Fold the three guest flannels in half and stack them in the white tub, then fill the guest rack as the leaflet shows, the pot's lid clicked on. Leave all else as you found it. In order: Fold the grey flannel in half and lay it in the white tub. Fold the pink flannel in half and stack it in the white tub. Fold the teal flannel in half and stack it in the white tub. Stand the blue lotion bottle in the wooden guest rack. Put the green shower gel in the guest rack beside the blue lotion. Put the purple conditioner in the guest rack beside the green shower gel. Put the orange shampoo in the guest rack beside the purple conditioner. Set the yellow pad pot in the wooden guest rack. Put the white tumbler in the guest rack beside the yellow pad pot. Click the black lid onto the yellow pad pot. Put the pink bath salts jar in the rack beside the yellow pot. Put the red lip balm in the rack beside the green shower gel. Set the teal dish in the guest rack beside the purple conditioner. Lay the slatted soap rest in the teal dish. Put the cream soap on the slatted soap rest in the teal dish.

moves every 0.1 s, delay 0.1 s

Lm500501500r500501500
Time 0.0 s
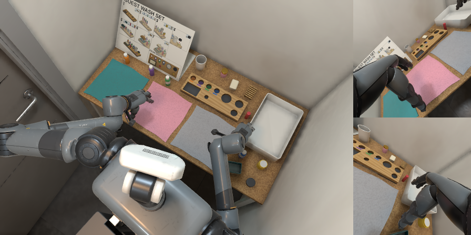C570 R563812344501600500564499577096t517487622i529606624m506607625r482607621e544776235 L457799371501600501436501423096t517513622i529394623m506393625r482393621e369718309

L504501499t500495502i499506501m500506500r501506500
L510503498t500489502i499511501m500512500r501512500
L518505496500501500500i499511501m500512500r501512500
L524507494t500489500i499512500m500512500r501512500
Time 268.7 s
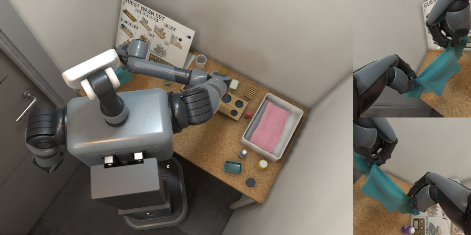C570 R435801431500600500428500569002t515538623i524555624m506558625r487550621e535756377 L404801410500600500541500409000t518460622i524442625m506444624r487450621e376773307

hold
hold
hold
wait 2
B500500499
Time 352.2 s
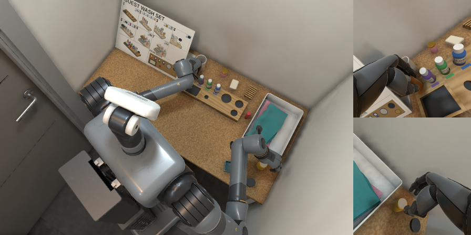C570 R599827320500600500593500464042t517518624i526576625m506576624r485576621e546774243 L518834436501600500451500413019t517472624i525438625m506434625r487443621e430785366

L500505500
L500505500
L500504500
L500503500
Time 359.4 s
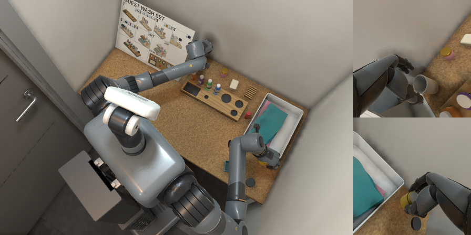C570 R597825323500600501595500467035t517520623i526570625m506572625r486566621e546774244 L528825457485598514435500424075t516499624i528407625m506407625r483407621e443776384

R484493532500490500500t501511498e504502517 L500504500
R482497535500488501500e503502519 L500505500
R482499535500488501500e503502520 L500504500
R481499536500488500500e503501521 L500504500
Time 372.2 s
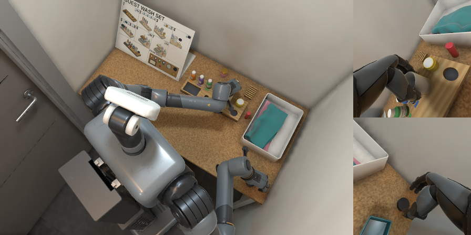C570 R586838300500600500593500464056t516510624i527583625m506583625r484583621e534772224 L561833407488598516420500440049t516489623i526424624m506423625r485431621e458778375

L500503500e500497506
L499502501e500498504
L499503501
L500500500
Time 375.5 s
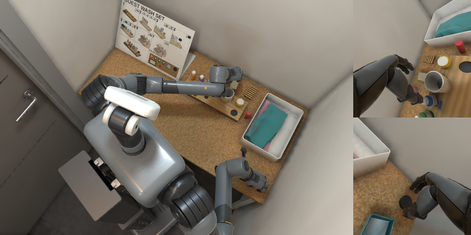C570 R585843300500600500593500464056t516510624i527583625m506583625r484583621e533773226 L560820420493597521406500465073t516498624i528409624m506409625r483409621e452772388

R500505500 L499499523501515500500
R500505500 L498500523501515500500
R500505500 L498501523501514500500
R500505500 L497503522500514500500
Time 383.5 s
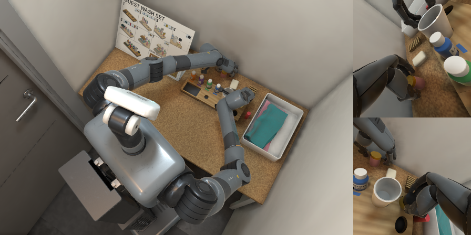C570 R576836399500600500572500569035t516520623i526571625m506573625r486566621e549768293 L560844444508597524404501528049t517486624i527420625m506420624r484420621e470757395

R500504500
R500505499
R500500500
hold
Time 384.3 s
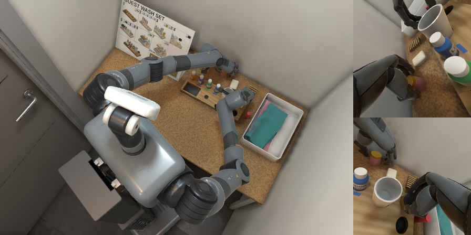C570 R576836399500600501572500569035t516520623i526571625m506573625r486566621e549768293 L560844444508597524404501528049t517486624i527420625m506420624r484420621e470757395

Rt502524494i499486496m500491497
Rt503529492i499483495m500489497
R500501499t503530491i499482495
R500502499t504531491i499482495m500488497r500499500
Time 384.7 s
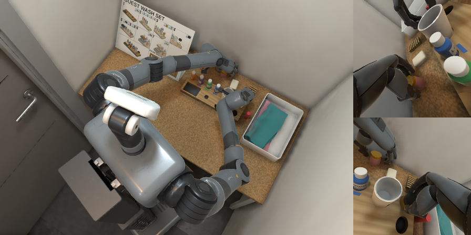C570 R576836399500600501572500569034t516521623i526570625m506573625r486566621e549768293 L560844444508597524404501528049t517486624i527420625m506420624r484420621e470757395

hold
R500503500m500488496
R501504500
R501505499
R500506499
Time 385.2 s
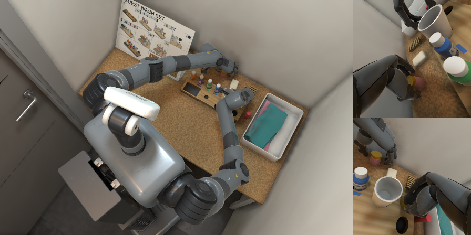C570 R576836399500600501572500569034t516521623i526570625m506572624r486565621e549768294 L560844444508597525404501528049t517486624i527420625m506420624r484420621e470757395

R500506499
R500507499
R500508499
hold
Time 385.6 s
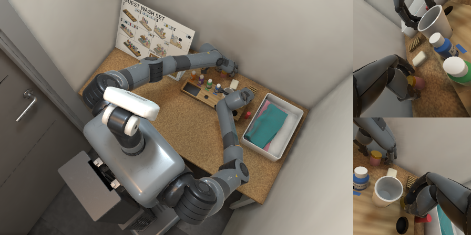C570 R576837399500600501572499569034t516521623i526570624m506572624r486565621e548768294 L560844444508597525404501528049t517486624i527420625m506420624r484420621e470757395

R501508498
R501509498
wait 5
R500508498
R501506498t505531490m500489497
R501504498
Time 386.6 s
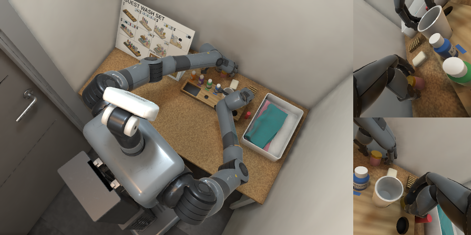C570 R576837399500600501572499570034t516521623i526570624m506572624r486565621e548768294 L560844444508597525404501528049t517486624i527420625m506420624r484420621e470757395

R500501498
R500499499
R500497499
R500496499
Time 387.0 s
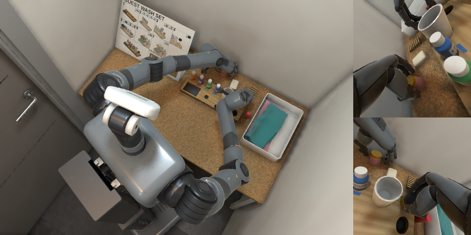C570 R576837399500600501572500569034t516521623i526571625m506573624r486565621e549768293 L560844444508597524404501528049t517486624i527420625m506420624r484420621e470757395

Rt504524494i499485496m500490497
R500497500t503521495i499486497
R500498500
Rm500491498
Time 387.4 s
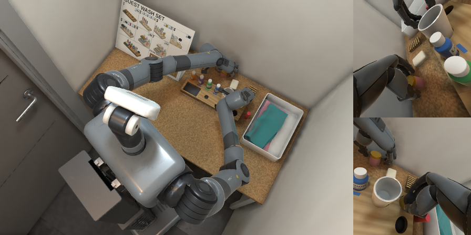C570 R576835399500600501572500569035t517521623i526571625m506573624r486565621e549768293 L560844444508597524404501528049t517486624i527420625m506420624r484420621e470757395

hold
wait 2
R499502500
R499503500
R500503500
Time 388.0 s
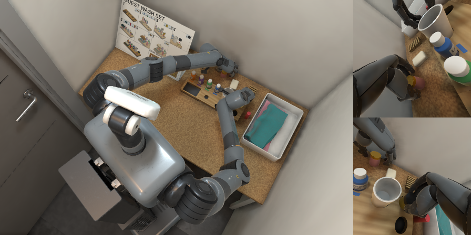C570 R576836399500600501572500569035t517521623i526571625m506573625r486565621e549768293 L560844444508597524404501528049t517486624i527420625m506420624r484420621e470757395

R500503499
R500503499
R500503499t502523494i499485496m500490497
Rt503527493i499484496
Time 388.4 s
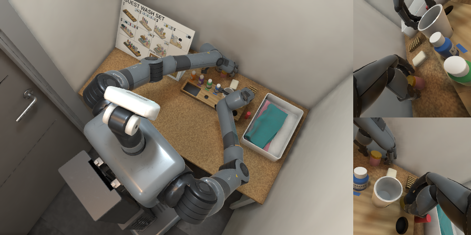C570 R576837399500600501572499569035t517521623i526571625m506572625r486565621e549768294 L560844444508597524404501528049t517486624i527420625m506420624r484420621e470757395

Rt503529491i499482495m500489496
Rt503531491i499481495
R500500500500500500500
R500500499
hold
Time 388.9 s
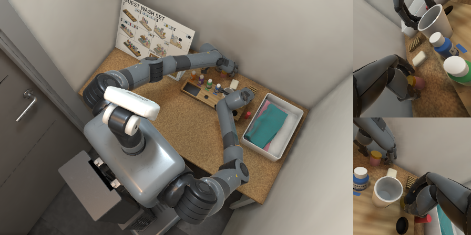C570 R576837399500600501572499569034t517521623i526570625m506572624r486565621e549768294 L560844444508597524404501528049t517486624i527420625m506420624r484420621e470757395

hold
hold
hold
R500501499499500500500t502522495i499487497m500492498 Lt500496500i500503500m500503500r500503500
Rt501506499i500496499m500497499 Lt500495500i500505500m500505500r500505500
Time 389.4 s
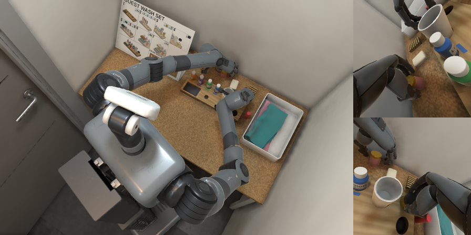C570 R576837399500600501572499569034t517521623i526571625m506573624r486565621e549768293 L560844444508597524404501528049t517486624i527420625m506420624r484420621e470757395

Rt500499500i500501500m500501500r500501500 Lt500495500
Rt500499500i500501500r500502500 Lt500496500i500505500m500505500r500505500
Rt500499500i500502500m500502500r500503500 Lt500496500i500505500m500505500r500505500
Rt500498500i500502500m500502500r500503500 Lt500496500i500505500m500505500r500505500
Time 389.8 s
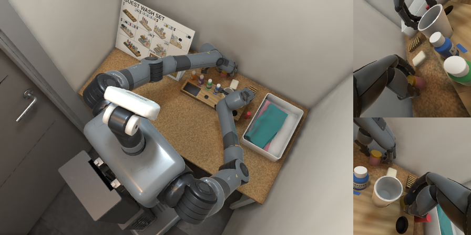C570 R576837399500600500572500569038t517518624i526573625m506574625r486566621e549768293 L560844444508597524404501528038t517481624i526426625m506426624r485426621e470757395

Rt500494500i501506500m500507500r499508500 Lt500496500i500505500m500505500r500505500
Rt500489500i501512500m500511500r499516500 Lt500496500i500505500m500505500r500505500
Rt500492500i501509500m500508500r499515500 Lt500496500i500505500m500505500r500505500
Rt500496500m500503500 Lt500501500i500499500m500505500r500505500
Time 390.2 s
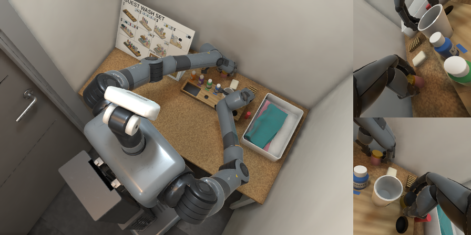C570 R576837399500600500572500569057t516510624i527583625m506584625r484581621e549768293 L560844444508597524404501528029t517477624i525432625m506432625r486433621e470757395

Lt500496499i500502499m500500499r500505500
Lt501489498i500505499m500501499
Lt501484496i499508498m500502498
Lt501488498i499506499
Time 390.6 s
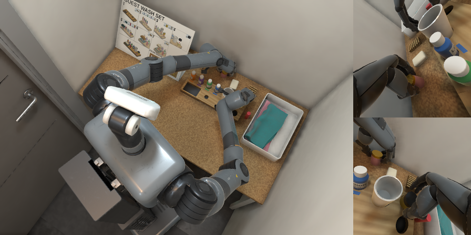C570 R576837399500600500572500569058t516509624i527584625m506584625r484584621e549768293 L560844444508597524404501528027t517476623i525432625m506432624r486438621e470757395

Li499507498m500504499
Li499508498
Lt502489497
Lt502488497
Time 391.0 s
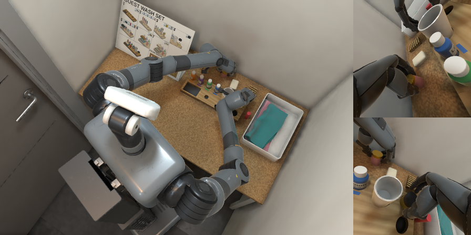C570 R576837399500600500572500569058t516509624i527584625m506584625r484584621e549768293 L560844444508597524404501528027t516476624i525432624m506433624r486438621e470757395

hold
R500498500t500497500i500503500m500503500r500503500 L500498500t502487497m500504499
R500495500t500492500i501509500m500509500r499509500 L500493499i499508498
R500491500t500487500i501514500m500514500r499512500 L499487499
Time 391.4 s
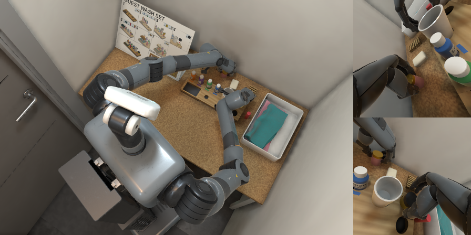C570 R576836399500600500572500569064t516506624i527587625m506587625r484587621e549768293 L560843444508597525404501528026t517475623i525432624m506433624r486438621e469758396

R500486499t500484499i501513500m500517500r499515500 L498479498i499509498
R500481499r499511500 L498473498t502486497m500505499
R500479497500501500500i500505500 L499469497
R499480494500502500500 L499469495t502485497i499510498
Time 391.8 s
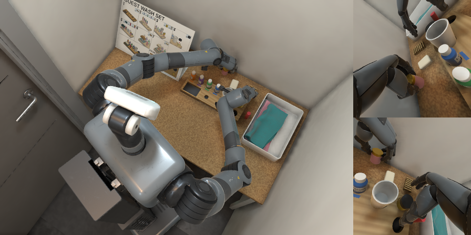C570 R576830399500600500572500569094t516491623i528600625m506603625r482602621e550768292 L560834443508597525404501528026t517475623i525432625m506433625r486438621e461758399

R497485485500505500500i500502500r500501500 L501474491500502500500m500505498
R496489477500508500500 L502480487500503500500
R494494470499511500500 L502484484500503500500t502485496
R493497466499512500500e498509475 L502486483500503500500
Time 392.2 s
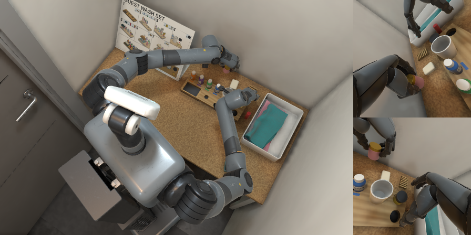C570 R574823389500600500580500561096t516490623i529603625m506604625r482603621e551771283 L560823438508597525405500531026t517475624i525432625m506433625r486438621e454757403

R493498464500513500500e498509473 L503488482499504500500
R493498464500513500500 L503489481499505500500
R494499464499513501500 L504491480500505500500
R494500464499513501500 L504493478500505500500
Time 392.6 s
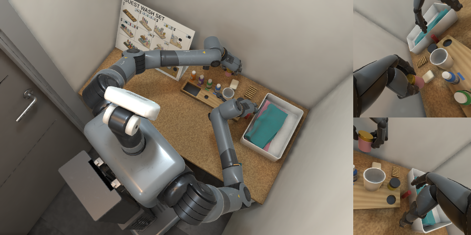C570 R572822376500600501589499546096t516490623i529603624m506604625r482603621e550774274 L561818431510597524407501536026t517475623i525432625m506433625r486438621e452757404

R494501464499512500500 L504496474500506500500
R495502464499512500500 L504498471500508500500
R495503464500512500500 L505499470500508500500
R495504464500512500500e491503474 L506500470499508500500
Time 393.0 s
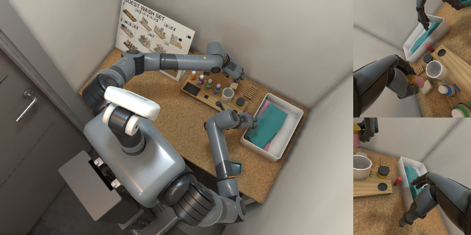C570 R569823358500600501596500527096t516490623i529603624m506604625r482603621e545778260 L564817418513597523412501547026t517475623i525432625m506433625r486438621e451758403

R495504464499511500500 L505501470499508500500
R496503463499511500500 L505501470500508500500
R496503464499512500500 L505501470500508500500
R495503464499512500500 L505500470500509500500
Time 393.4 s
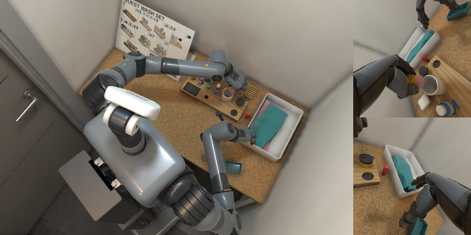C570 R567824342500600501599500510096t516490623i529603624m506604625r482603621e540779248 L566817405515597521418501557026t517475623i525432625m506433625r486438621e453760401

R495503464500511500500 L505500470500509500500
R496504465500511500500e490497476 L505502471500508500500
R496505467499511500500 L505505473500507500500
R496507470499509500500 L504510477500506500500
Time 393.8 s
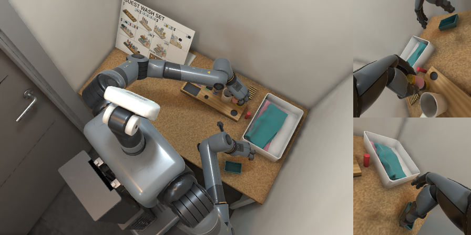C570 R566826329500600501600500495096t516490623i529603624m506604625r482603621e536778240 L568818394517597519425500566026t517475623i525432625m506433625r486438621e455760400

R497511476499507500500 L502519484499505500500
R498515482500505500500 L499526491499504500500
R498515487500503500500 L499527495
R499513491 L499524498500502500500
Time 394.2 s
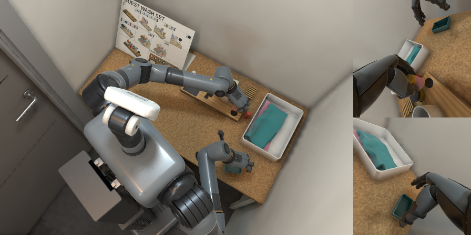C570 R564832319500600501599500485096t516490623i529603624m506604625r482603621e531777232 L569828387518597517429501571026t517475623i525432625m506433625r486438621e458763396

R499510494499501500500 L499518498
R500507495 L499512500
L500506500
hold
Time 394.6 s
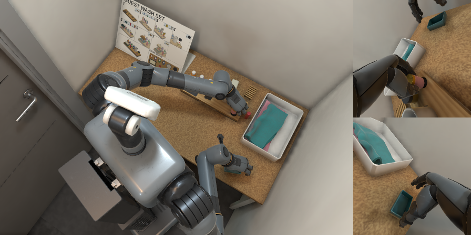C570 R564835316500600500599500484096t516490623i529603624m506604625r482603621e530777231 L569834387519597517430501572026t517475623i525432625m506433625r486438621e459765394

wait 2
L500500500
L500501499
R499500500 L500502498
L500503498
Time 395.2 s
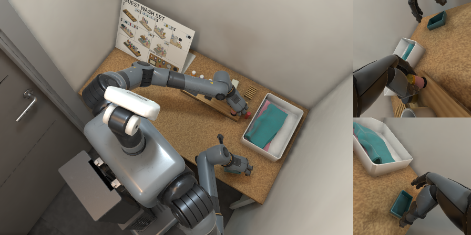C570 R564835317500600500599500484096t516490623i529603624m506604625r482603621e530777231 L569835387519597517430501572026t517475623i525432625m506433625r486438621e460765393

L500504499
R500500500 L500506500
L500506500
L500505500
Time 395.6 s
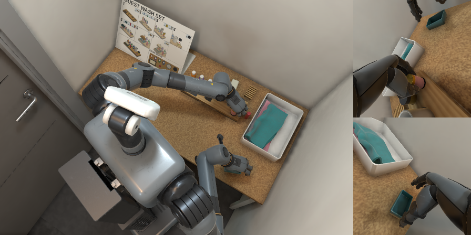C570 R564835316500600500599500484096t516490623i529603624m506604625r482603621e530777231 L569837386519597517430501572026t517475623i525432625m506433625r486438621e460765393

L500505499
L500506499
L500506500
L500505500
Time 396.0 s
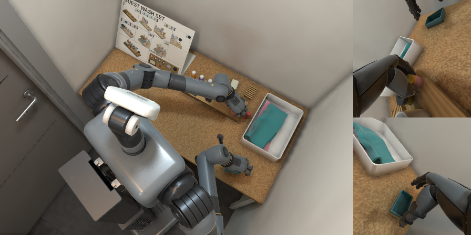C570 R564835317500600500599500484096t516490623i529603624m506604625r482603621e530777231 L569839386519597517430501572026t517475623i525432625m506433625r486438621e461766392

L500505500
L500504500
L500503500
hold
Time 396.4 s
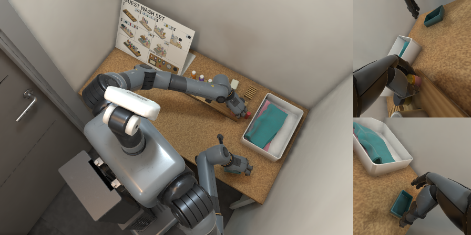C570 R564835317500600500599500484096t516490623i529603624m506604625r482603621e530777231 L569841386519597517430501572026t517475623i525432625m506433624r486438621e462766391

L500500500
hold
hold
hold
